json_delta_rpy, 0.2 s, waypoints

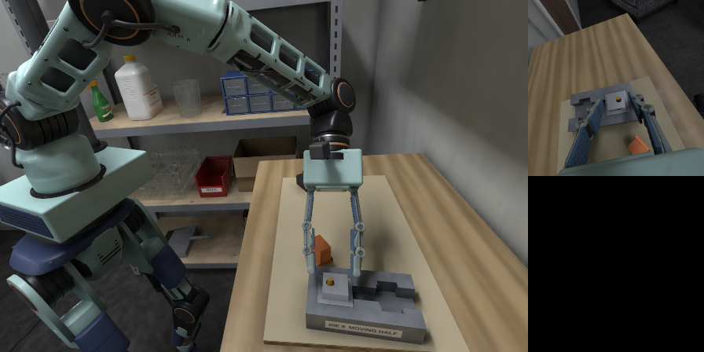R 610 22 98, 17 -64 -75, -97 -25 0, 56. Camera 668 -305 459, -39 77 -50, 91 40 -10

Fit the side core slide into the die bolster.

{"arm": {"position": {"x": -13.5, "y": 21.5, "z": 12.8}, "rotation": {"roll": -0.2, "pitch": -0.5, "yaw": 7.6}}}
